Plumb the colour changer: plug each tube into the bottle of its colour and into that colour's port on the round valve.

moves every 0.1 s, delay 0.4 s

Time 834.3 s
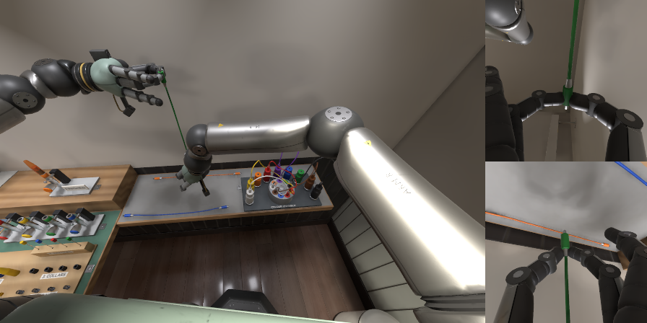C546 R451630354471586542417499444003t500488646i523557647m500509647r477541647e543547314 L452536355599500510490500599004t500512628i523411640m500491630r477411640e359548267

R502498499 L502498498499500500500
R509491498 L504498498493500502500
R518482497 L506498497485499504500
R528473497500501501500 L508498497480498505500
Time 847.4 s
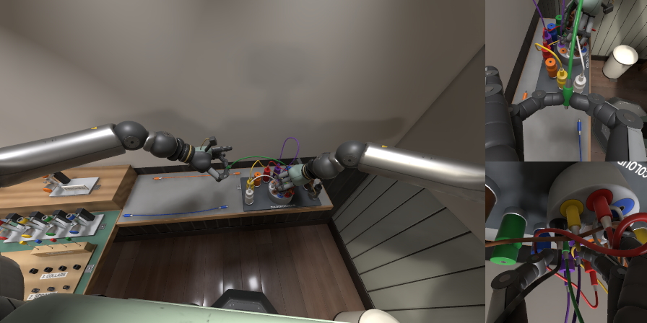C546 R547642362474584547413499451030t500475645i523556647m500522647r477541647e624559285 L486614350577563515514506401004t500512628i523411640m500491630r477411640e371556292

R507466486e510483489
R510459481500501501500e514483484
R513456477499502502500e515482479
R514457476e514482478
R513456477499501501500e513481477
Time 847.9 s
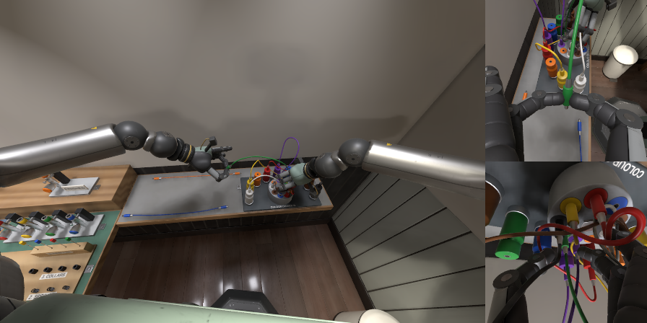C546 R547638360474585547413500451029t500476645i523556647m500523647r477541647e625556283 L486614350577563515514505401004t500512628i523411640m500491630r477411640e371556291

R511456476499502502500 Le501499501
R503457475498505505500
R492459475496508507500
R477468477495510510500
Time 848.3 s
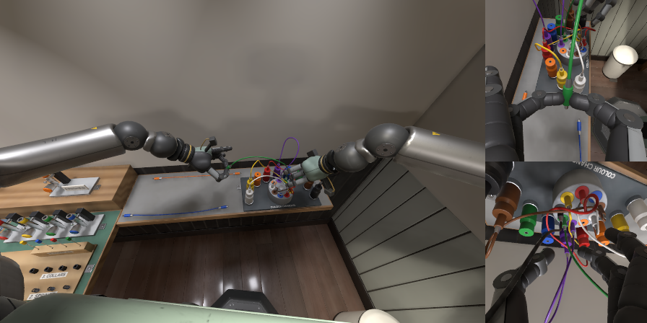C546 R553620351473584547412498453029t500476645i523557647m500523647r477541647e632548274 L486614350577563515514506401004t500512628i523411640m500491630r477411640e371557292

R463476481494513513500
R455484484493514514500
R451489487494514515500
R450494490495513514500e479491531
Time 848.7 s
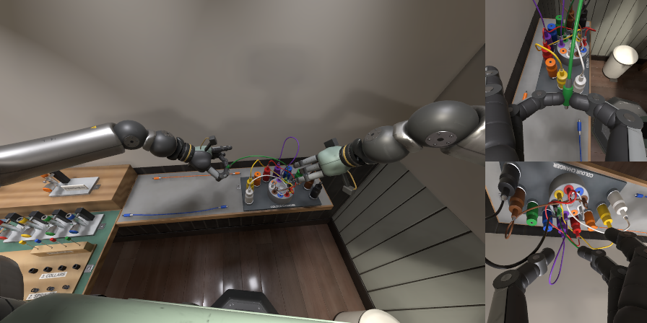C546 R554600341471584546409490460029t500476645i523557647m500523647r477541647e635541266 L486614350577563515514506401004t500512628i523411640m500491630r477411640e371556292

R450498492495512512500
R450501494495510511500
R449504496495510511500
R450503498496510511500
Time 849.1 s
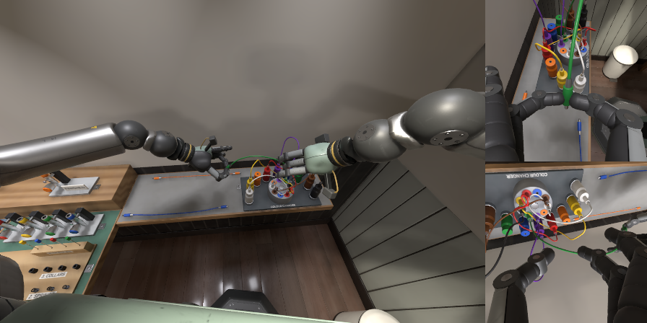C546 R535593334463581546407469480030t500476645i523557647m500523647r477541647e631537274 L486614350577563515514506401004t500512628i523411640m500491630r477411640e371556292

R452504499496510510500e462498532
R461507508497508508500
R472509519498505506500
R483511524
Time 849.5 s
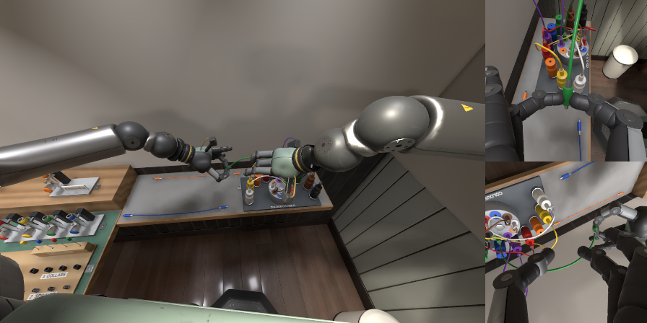C546 R513594332457577547412452498030t500476645i523557647m500523647r477541647e617534290 L486615350577563515514506401004t500512628i523411640m500491630r477411640e371556292

R491512524
R494511518501500501500
R495509512
R497505505
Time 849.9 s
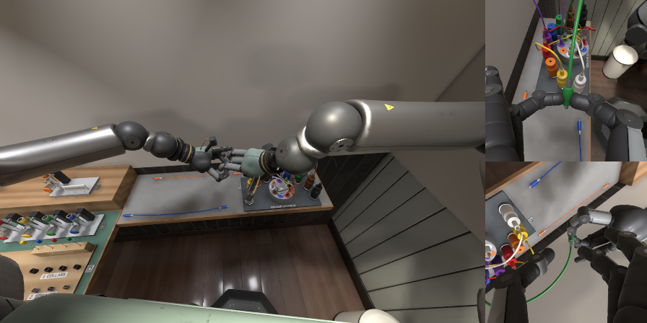C546 R497596334454575548418443510030t500476645i523557647m500523647r477541647e603536302 L486615350577562515514506401004t500512628i523411640m500491630r477411640e372556292

R499501500
hold
hold
hold
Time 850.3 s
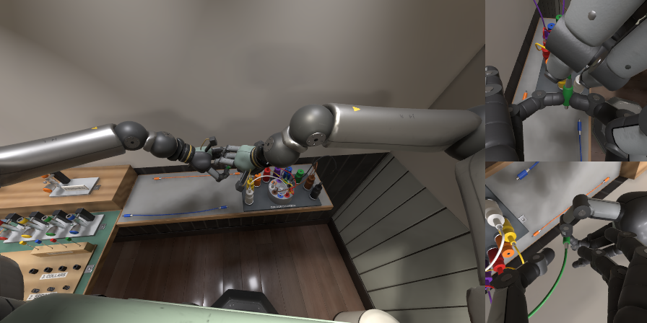C546 R491602344453574548420441512030t500476645i523557647m500523647r477541647e599541304 L486615350577563515514506401004t500512628i523411640m500491630r477411640e371556292

hold
hold
R502499498
hold
hold
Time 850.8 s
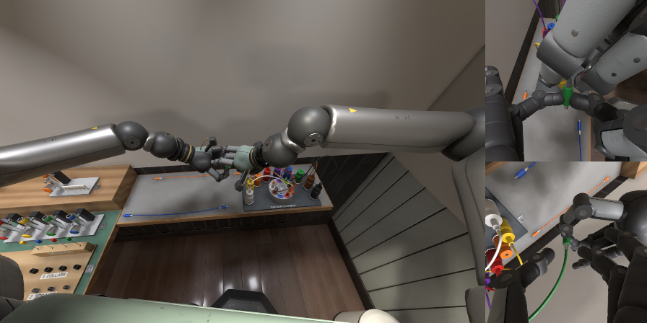C546 R491603345453574548420441511030t500476645i523557647m500523647r477541647e599542305 L486615350577563515514506401004t500512628i523411640m500491630r477411640e372556292

hold
Ri500486500
hold
Ri500488500
Ri500494500
hold
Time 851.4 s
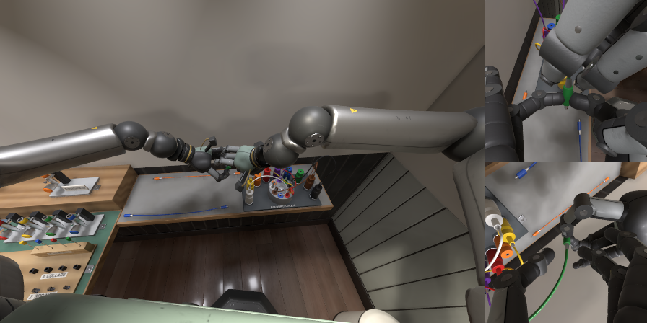C546 R491603345453574548420441511030t500476645i523557647m500523647r477541647e599542304 L486615350577563515514506401004t500512628i523411640m500491630r477411640e372556292

hold
hold
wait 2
R498502503498500500500
R495506507497500501500
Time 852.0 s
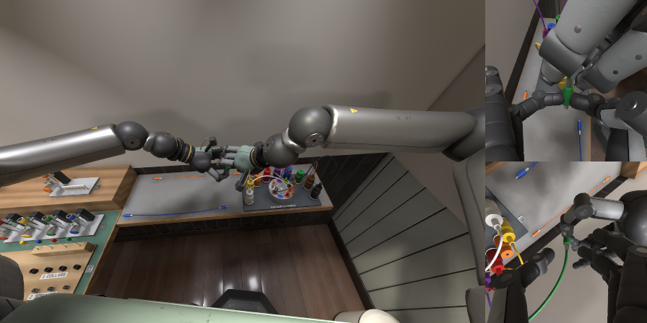C546 R491603345453574548420441511030t500475645i523542647m500523647r477541647e600542304 L486615350577563515514506401004t500512628i523411640m500491630r477411640e372556292

R494508508498499501500
R496507507498499500500
R497505505
R498503502
R500501500
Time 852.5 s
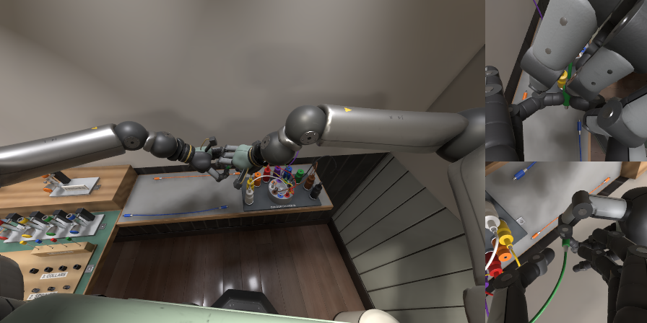C546 R490605347452575546420441513030t500475645i523542647m500523647r477541647e598543305 L486615350577563515514506401004t500512628i523411640m500491630r477411640e372556292

hold
hold
R501499498501500501500e500498500
R501499497
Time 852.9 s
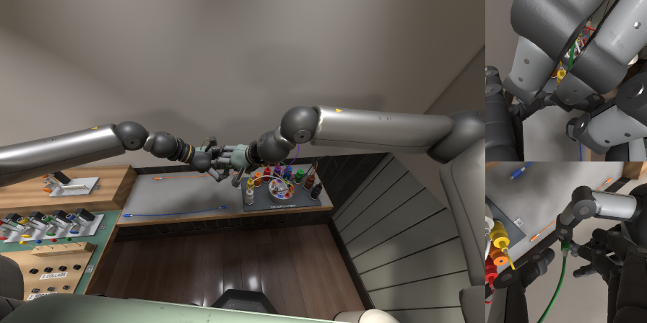C546 R488607349452575545420441513030t500475645i523542647m500523647r477541647e597545306 L486615350577563515514506401004t500512628i523411640m500491630r477411640e372556292

R502499497501501500500
hold
hold
Rt500509500m500490500
Rt500515500
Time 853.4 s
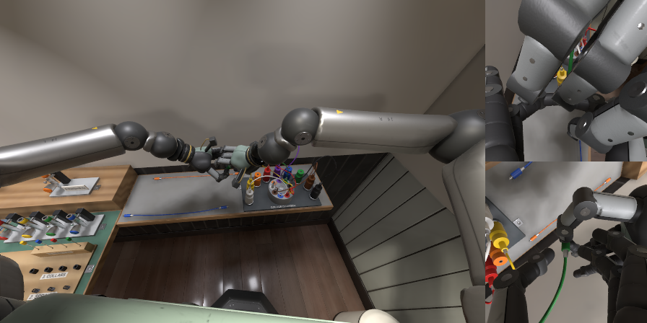C546 R488607349451575545420441513030t500475645i523542647m500523647r477541647e597544306 L486615350577562515514506401004t500512628i523411640m500491630r477411640e372556292

Rm500490500
Rm500489499
hold
Rt500504500m500492498
Rt500506499m500489496
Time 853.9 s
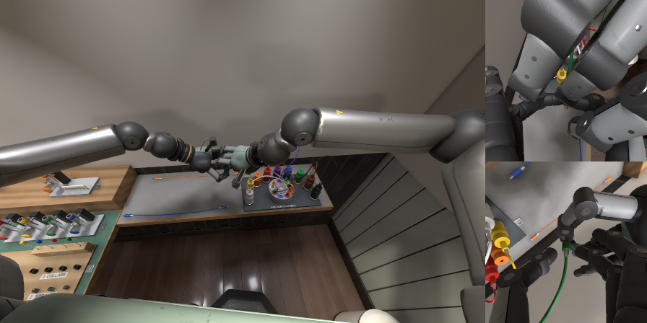C546 R489607349452575546420441513018t500481645i523542647m500517647r477541647e597544306 L486615350577563515514506401004t500512628i523411640m500491630r477411640e372556292

R501499499t500507498m500485494
Rt500509497m500483492
Rt500510496
Rt500511495m500484492
hold
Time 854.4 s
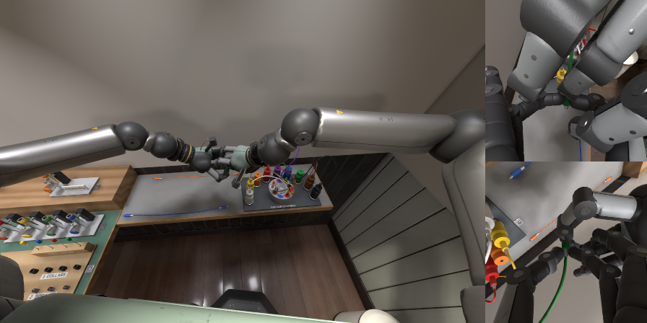C546 R489607349452575546420441513004t500489646i523542647m500510647r477541647e597544306 L486615350577563515514506401004t500512628i523411640m500491630r477411640e372556292

hold
hold
hold
hold
hold
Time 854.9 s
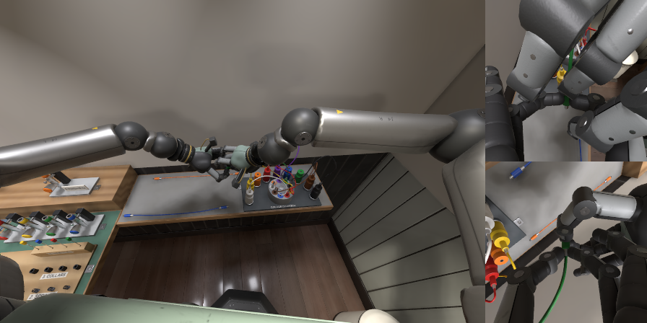C546 R489607349452575546420441513002t500489646i523542647m500509647r477541647e597544306 L486615350577562515514506401004t500512628i523411640m500491630r477411640e372556292

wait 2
Rt500507497i500550490m500490496r500551490
Rt500514493i500554488m500481490r500555488
Rt500520490i500538490m500472484r500538490
Rt500517491i500509496m500471484r500525491
R497497499501499501500t500516492i500504498m500468483r500520492 Lm500526476
Rt500516491i500504498m500467482r500520492
Rt500517490i500503498m500466481r500519493
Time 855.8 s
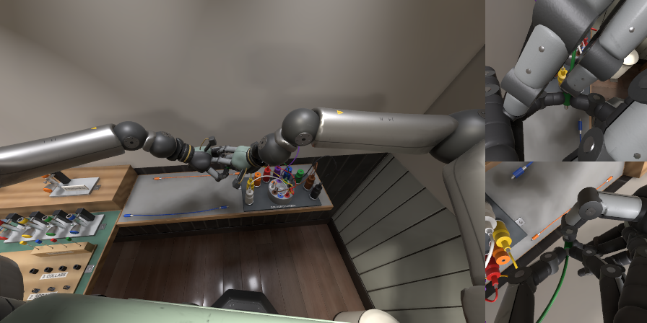C546 R489607349453575546420441514002t500491645i523577645m500511647r477561650e597544306 L485615350577562515515506401004t500513629i523409638m500491630r477411640e371556291

Ri500502499m500465480r500518493
Rt500518489i500502499m500464479r500517494
hold
Ri500501499r500517494
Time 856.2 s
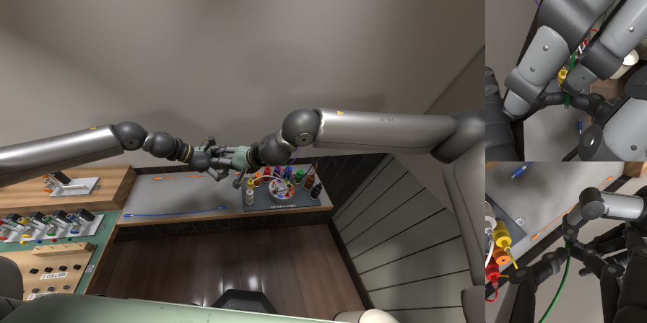C546 R489607349452575546420441513001t500494644i523578645m500512647r477562650e597544306 L485614350577562515515506401004t500513629i523407638m500492631r477411640e371556291

hold
hold
Ri500498500r500500499
Ri500487504r500496500
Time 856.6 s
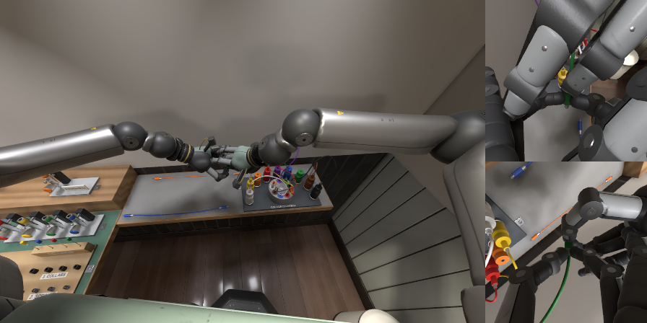C546 R489607349452575546420441513000t500494644i523577646m500512647r477561651e597544306 L485614350577562515515506401004t500513629i523408638m500492631r477411640e371556291

Ri500486504m500465479r500496500
Rt500519489i500486504r500496500
Ri500490502m500466480r500496500
Ri500492501
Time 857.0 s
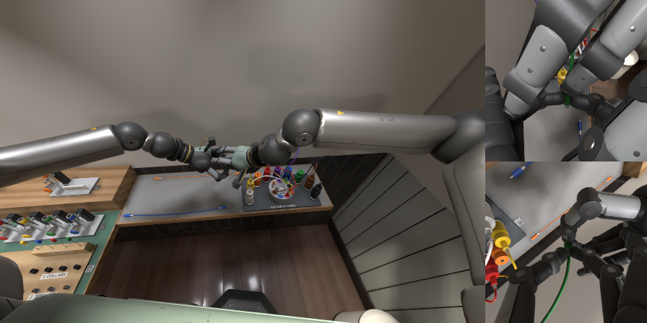C546 R489607349452575546421441513000t500494644i523575646m500511647r477559651e597544306 L485615350577562515515506401004t500513629i523408638m500492631r477411640e371556291

Ri500494500r500496499
Ri500495500
hold
hold
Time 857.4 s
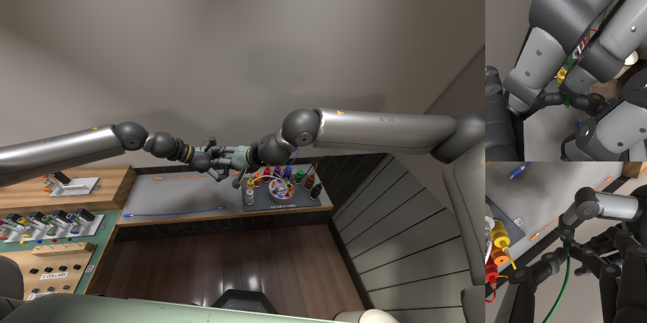C546 R489607349452574546420441513000t500493644i523558650m500511647r477552651e597544306 L486615350577562515515505401004t500513629i523411640m500492631r477411640e371556291

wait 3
Rt500489500i500498499m500505499r500498499
Rt500491499
Rt500492498i500498499r500498499
Rt500490499i500497499m500507500r500497499
Rt500490502i500496499m500506501r500497499
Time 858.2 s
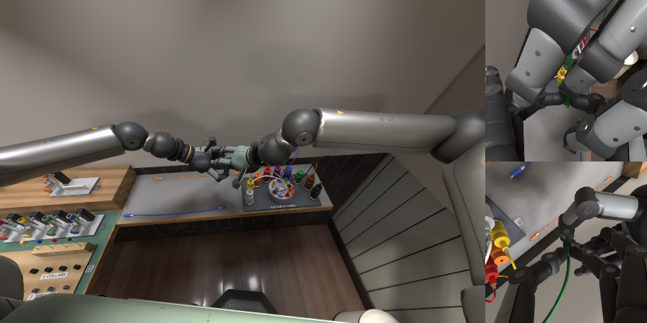C546 R489607349452574546420441513000t500493644i523552650m500511647r477549650e597544306 L486615350577562515515505401004t500513629i523411640m500492631r477411640e371556292

Rt500494503i500496499r500497499
Ri500496499r500497499
Rt500500501i500496499
Ri500496499r500498499
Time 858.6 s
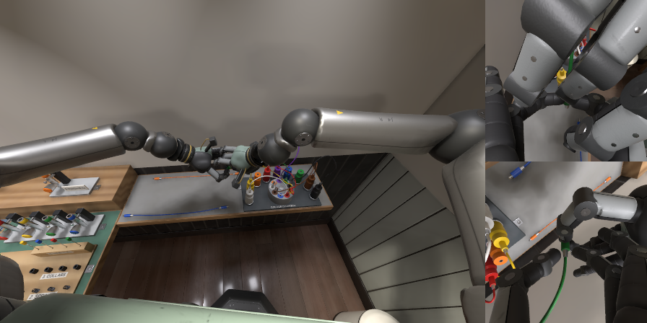C546 R488607349452574546421441513014t500484642i523549649m500516646r477546649e597544306 L486615350577562515514506401004t500513629i523411640m500492631r477411640e372556292

Rt500501500i500497499
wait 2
R501499499500500498500
R501498500499500497500
R501498499499500497500
R501499499
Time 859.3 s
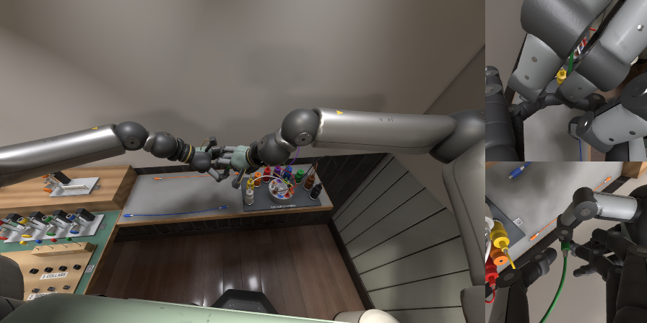C546 R488607349452574546421441513023t500478645i523541647m500520647r477541647e597544306 L486615350577563515514506401004t500513629i523411640m500492631r477411640e372556292

hold
hold
Rt500509500m500493500
Rt500511500
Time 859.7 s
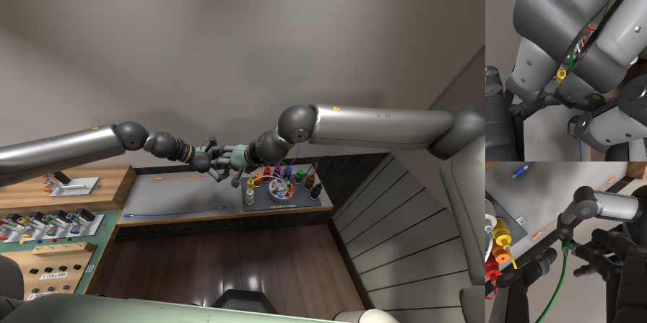C546 R489607349454577545418444513023t500479645i523541647m500520647r477541647e595543307 L486615350577562515514506401004t500513629i523411640m500492631r477411640e372556292

Rt500510500m500492500
Rm500492499
Rt500504500m500493499
Rt500505500m500492498
Rt500507499m500489496
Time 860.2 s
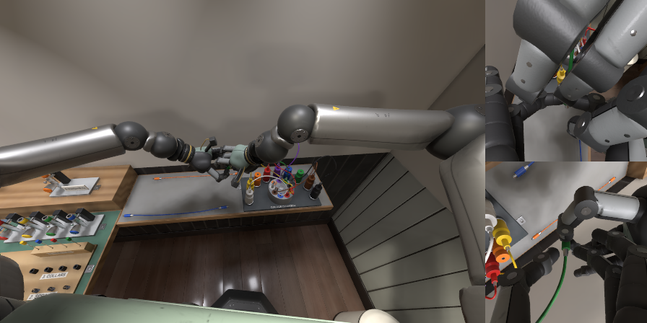C546 R489607349455577545418444513014t500484645i523541647m500515647r477541647e595543307 L486615350577563515514506401004t500513629i523411640m500492631r477411640e372556292

Rt500508498m500488495 L501499499
Rt500509496m500488495
Rt500510495
Rt500510494
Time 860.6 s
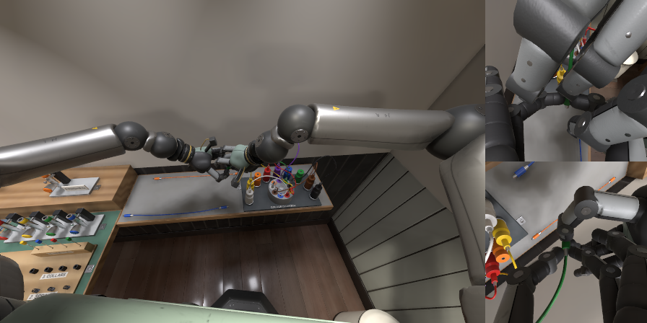C546 R489607349455577545418444513004t500489646i523541647m500510647r477541647e595543307 L486615350577563515514506401004t500513629i523411640m500492631r477411640e372556292

hold
Rt500505498i500526500m500494497r500526500
Rt500513495i500557486m500482491r500558486
Rt500520490i500546489m500471483r500547489
Rt500522488i500520493m500466480r500529492
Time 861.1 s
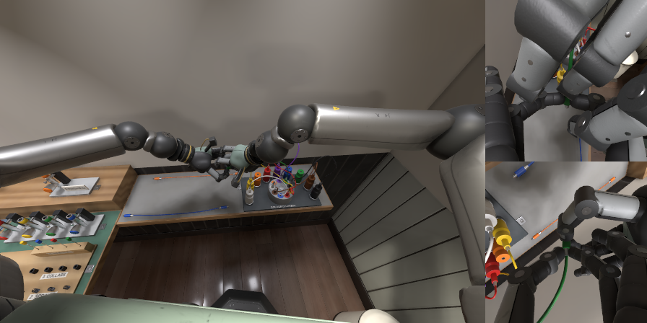C546 R489607349455577545418444513002t500490646i523541647m500510647r477541647e595543307 L486615350577562515514506401004t500513629i523411640m500492631r477411640e372556292

Ri500504499r500521493
Ri500501500m500464479r500519494
Ri500501500r500518494
Ri500501499r500518494
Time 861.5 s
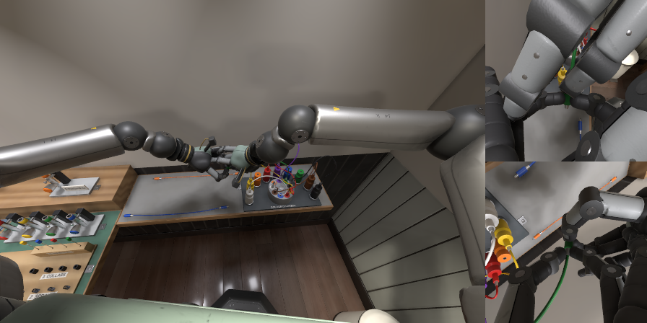C546 R489607349455577545418444514002t500493644i523580644m500512647r477563650e595543307 L485614350577562515515506401004t500513629i523408638m500492631r477411640e371556291

Ri500501499r500518494
hold
hold
Ri500498500r500504498
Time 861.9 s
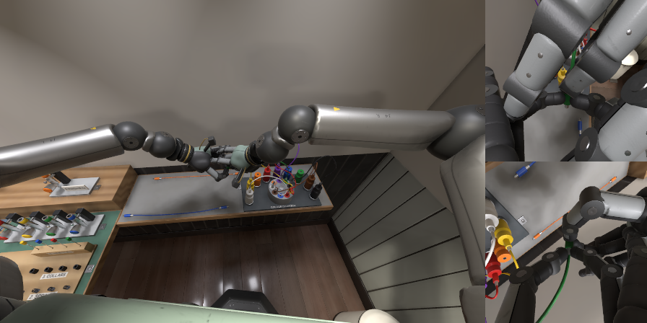C546 R489607349455577545418444514001t500494644i523578645m500512647r477561651e595543307 L485614350577562515515505401004t500513629i523407637m500492631r477411640e371556291

Ri500488504r500500499
Ri500486505r500500499
Ri500486504r500499499
Ri500491502m500466480r500499499
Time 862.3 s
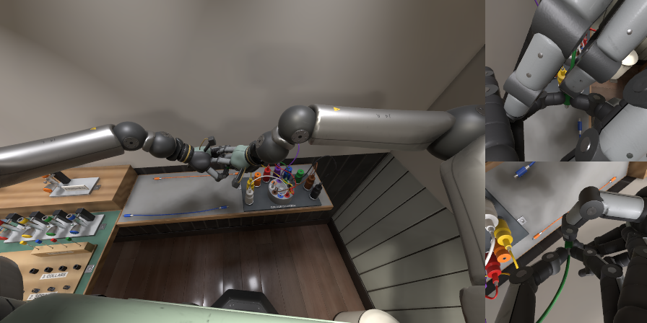C546 R489607349455577545418444513000t500494644i523577645m500512647r477560652e595543307 L485614350577562515515505401004t500513629i523407638m500492631r477411640e371556291

Ri500494501r500498499
Ri500495500r500497499
Ri500495500r500496499
hold
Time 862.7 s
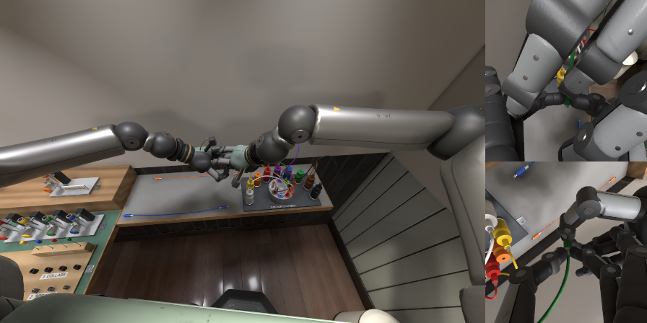C546 R489607349454577545418444513000t500493644i523562650m500511647r477554651e595543307 L486615350577562515514505401004t500513629i523410639m500492631r477411640e371556291

hold
Lt500491495m500516490
Lt500499500m500501500
Lt500501500m500501500
Lm500500499
Lt500501499m500500499
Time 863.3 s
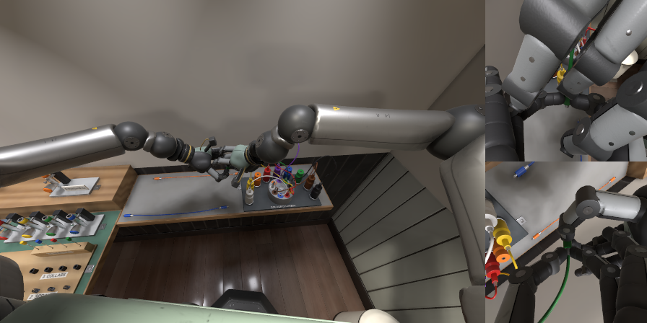C546 R489607349455577545418444513000t500493644i523555650m500511647r477550650e595543307 L486615350577562515514505401004t500513629i523411640m500492631r477411640e371556292

Lt500501499
Lt500505499i500499499m500496499r500499499
Lt500510501i500494495m500490499r500493495
Lt500510500i500491493m500488499r500491493
